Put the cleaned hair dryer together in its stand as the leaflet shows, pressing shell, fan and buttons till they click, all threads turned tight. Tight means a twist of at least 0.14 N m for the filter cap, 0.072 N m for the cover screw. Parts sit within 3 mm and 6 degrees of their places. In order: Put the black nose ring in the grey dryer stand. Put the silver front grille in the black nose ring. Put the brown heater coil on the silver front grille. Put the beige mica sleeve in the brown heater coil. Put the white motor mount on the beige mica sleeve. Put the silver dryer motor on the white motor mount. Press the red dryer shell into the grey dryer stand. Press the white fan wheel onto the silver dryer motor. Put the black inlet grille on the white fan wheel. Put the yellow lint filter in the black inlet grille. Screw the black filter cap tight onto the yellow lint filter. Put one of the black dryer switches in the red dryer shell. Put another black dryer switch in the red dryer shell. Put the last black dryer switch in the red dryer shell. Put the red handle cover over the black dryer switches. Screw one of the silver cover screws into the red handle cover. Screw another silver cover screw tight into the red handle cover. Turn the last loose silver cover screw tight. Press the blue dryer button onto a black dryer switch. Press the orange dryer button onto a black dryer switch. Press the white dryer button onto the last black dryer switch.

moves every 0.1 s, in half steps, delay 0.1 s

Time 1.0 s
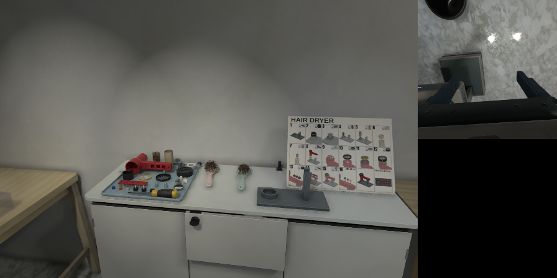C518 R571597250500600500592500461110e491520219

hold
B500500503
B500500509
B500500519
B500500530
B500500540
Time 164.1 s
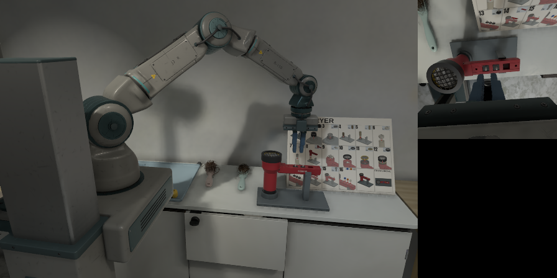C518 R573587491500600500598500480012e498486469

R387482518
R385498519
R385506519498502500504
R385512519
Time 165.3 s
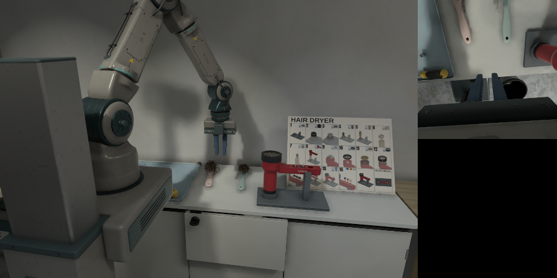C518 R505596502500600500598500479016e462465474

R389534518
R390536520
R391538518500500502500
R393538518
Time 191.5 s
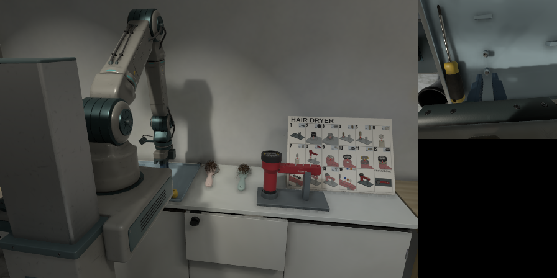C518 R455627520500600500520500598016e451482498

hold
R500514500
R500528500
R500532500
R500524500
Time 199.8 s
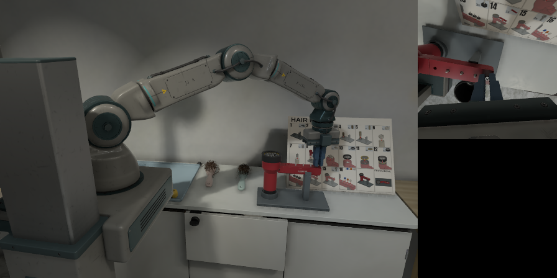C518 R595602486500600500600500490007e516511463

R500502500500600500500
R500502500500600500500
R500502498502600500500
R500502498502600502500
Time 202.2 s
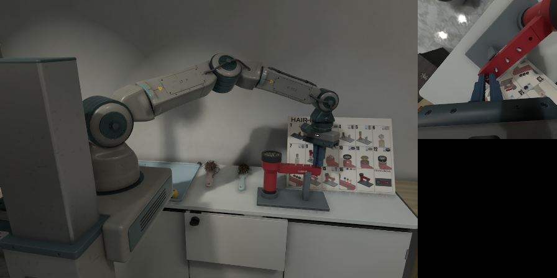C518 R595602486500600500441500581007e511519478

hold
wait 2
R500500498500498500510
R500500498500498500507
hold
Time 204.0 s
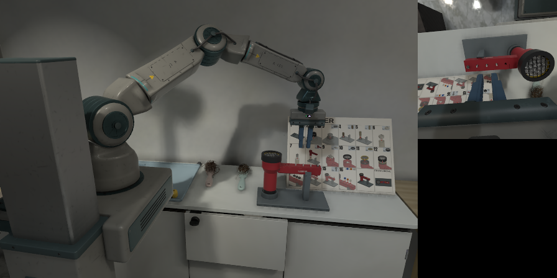C518 R578584490501600500400501503014e494492480

R412500519500406500500
R410506522500406500500
R410510522498408500500
R412512521498408500500
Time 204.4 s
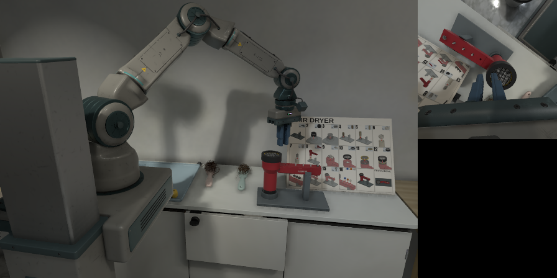C518 R560584494501600500419501442014e484480478

R414514519498406500500
R412516521500406500500
R412520521500406502500
R414522521500406500500
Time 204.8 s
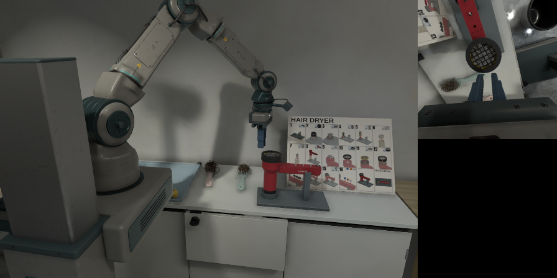C518 R543588498501600500471500404014e477472474

R416522519500406500500
R414522521500408500500
R414524519498408500500
R414526519498406500500
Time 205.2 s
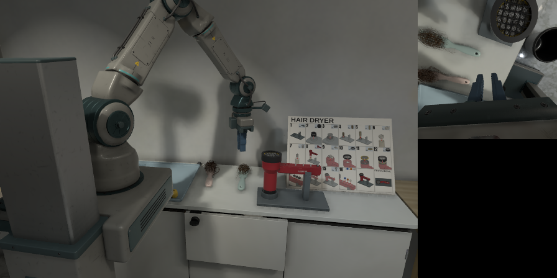C518 R525592502500600500536500407014e473468471

R416526521500406500500
R416528521500408500500
R416530519500408500500
R416530519500406500500
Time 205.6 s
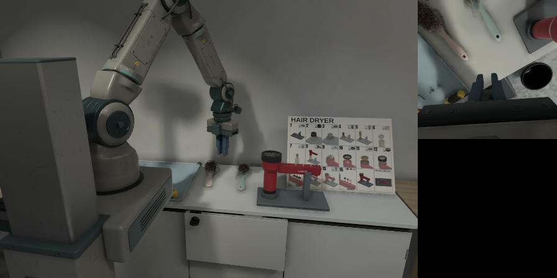C518 R508598506500600500585500448014e471467471

R416530519500406500500
R416532521500408500500
R416532521500408500500
R418532519500408500500
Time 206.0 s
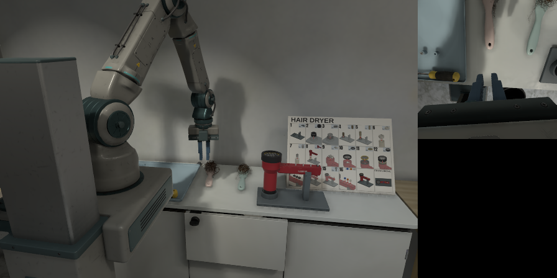C518 R491604510500600500599500511014e470468474

R418532519500406500500
R418536519500408500500
R416538519500408500500
R416538519500408500500
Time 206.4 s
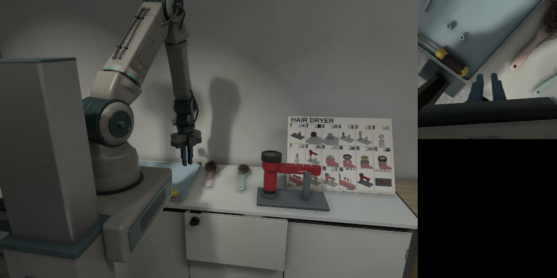C518 R475611514500600500572500570014e467472481

R412540521500414500500
R410544522500426500500
R414544521500456500500
R424542518500484500500
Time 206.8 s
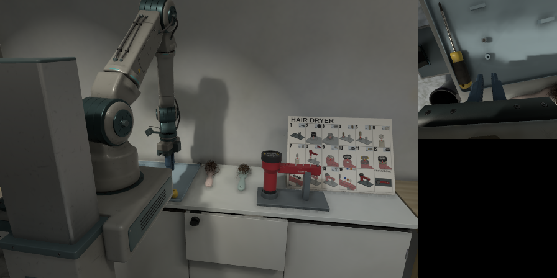C518 R457620518500600500523500597014e458478492

R441534514500498500500
R459526509
R480512505
R492504501
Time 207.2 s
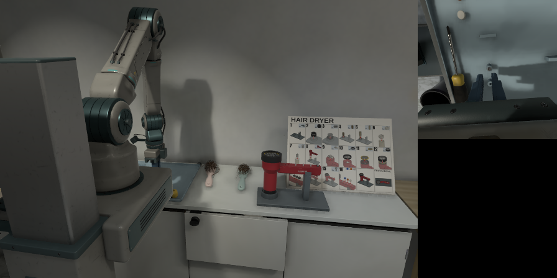C518 R446626521500600499520500598014e450482498

hold
hold
hold
R502514504500502502500
R503528508
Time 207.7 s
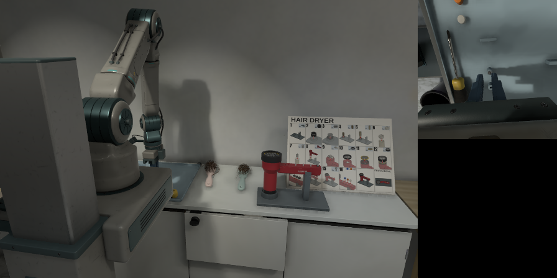C518 R445627521500600500520500598014e450483499

R503532508
R501526504
R500514500
R500508500
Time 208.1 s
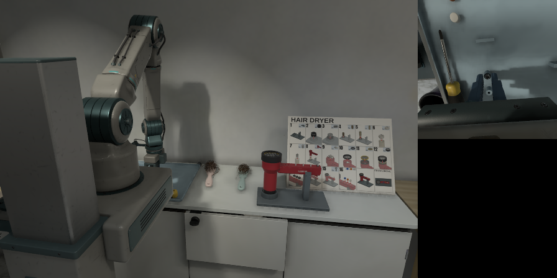C518 R446632522500600499521501598014e450488502

hold
hold
R500500500500500500486
hold
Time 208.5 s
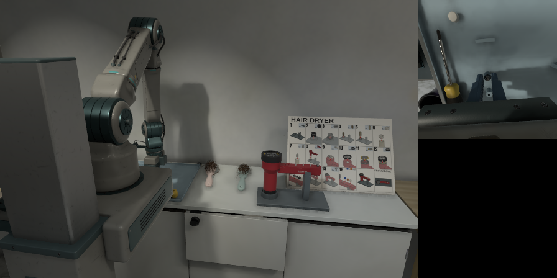C518 R446633522500600500521500598014e450488502

hold
hold
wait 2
R500484500
R504468499
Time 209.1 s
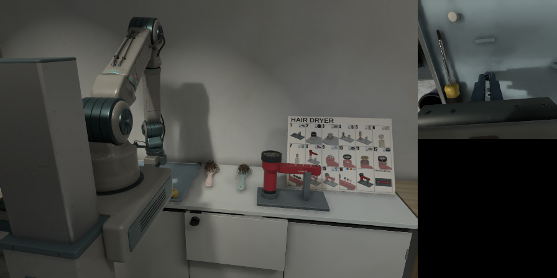C518 R446632522500600500521501598008e450487502

R522452495
R543446488
R564438484500500500500
R580432480
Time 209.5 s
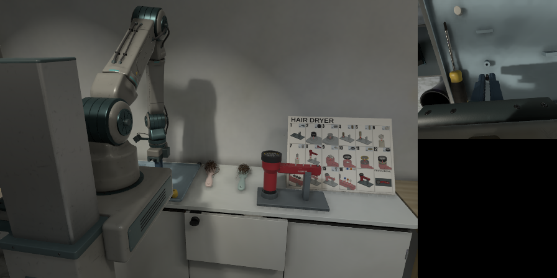C518 R453621520500600500521500598008e458479493

R590432476e567452421
R596436476
R598440475
R598442475
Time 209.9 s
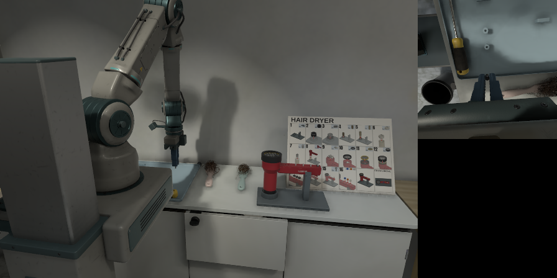C518 R472608516499600500521500598008e471470476

R600442475
R600444475500500498500
R600446475
R599450473
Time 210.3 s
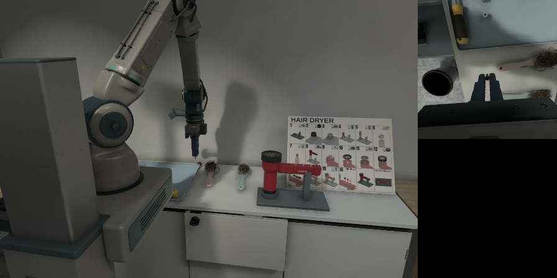C518 R492597510500600500521500598008e479465462

R604452475
R604454475
R604456475
R605458472
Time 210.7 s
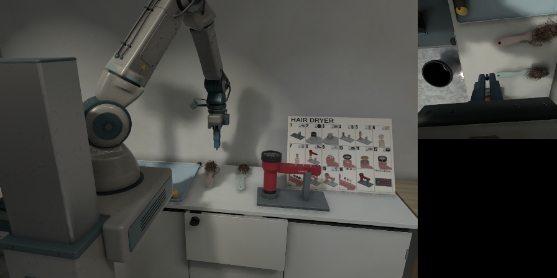C518 R513587505500600500521500598008e484465451

R607462472
R610466474
R610470474
R610476474
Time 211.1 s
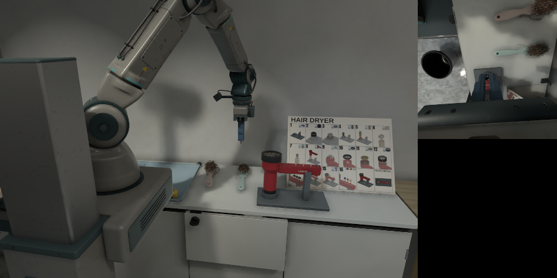C518 R535580500499600500521500598008e491467445

R611484472
R611496472
R609514472
R602534475
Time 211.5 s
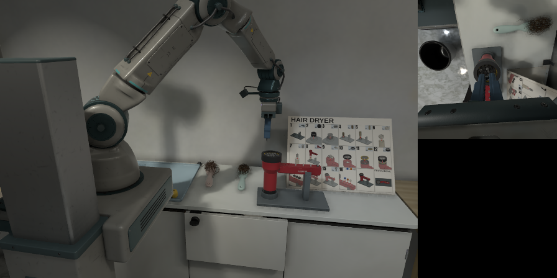C518 R557579494499600500521500598008e501476442

R582556481
R559568486
R533566492
R518554496
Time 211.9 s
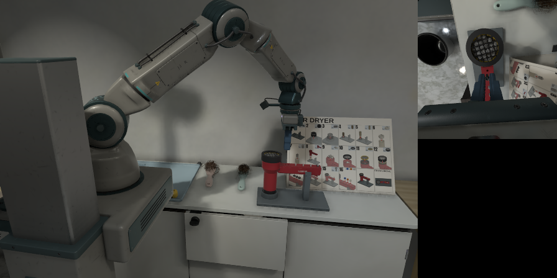C518 R570591491499600500521501598008e511488443

R508542499
R502532500
R500518500
hold
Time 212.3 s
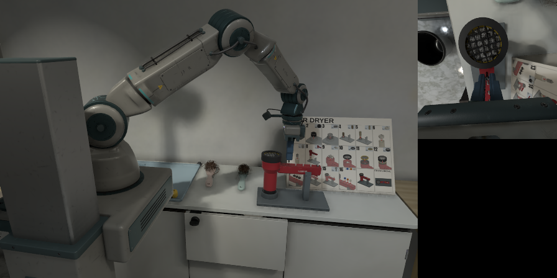C518 R571598491500600500521500598008e513491444

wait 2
R500502500
R500506500
R500508500
R500510500
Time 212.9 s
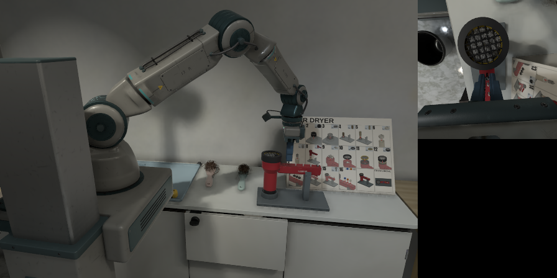C518 R571599491500600500521500598008e513492445

R500512500
R500512500
R500512500
R500512500
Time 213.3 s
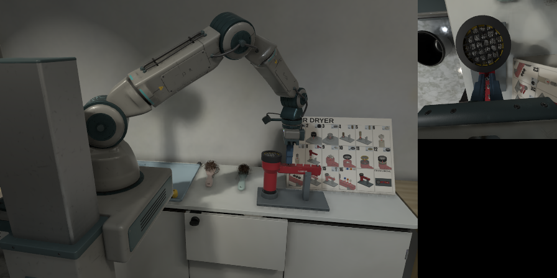C518 R571601491500600500521500598008e514493445

hold
R500500500
hold
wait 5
R500500500500524500500
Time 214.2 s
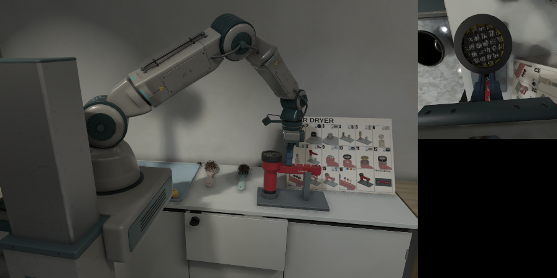C518 R571602491500600500521500598008e514493445

R500502500500562500500
R500502500500592500500
R500502500500602500500
R500502500500602500500
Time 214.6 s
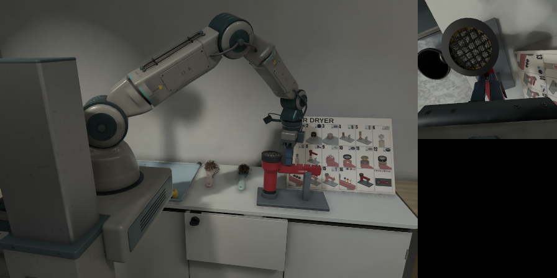C518 R571602490500600500561500579007e512492449

R500502500500602500500
R500502500500602500500
R500502500500602500500
R500502500500602502500
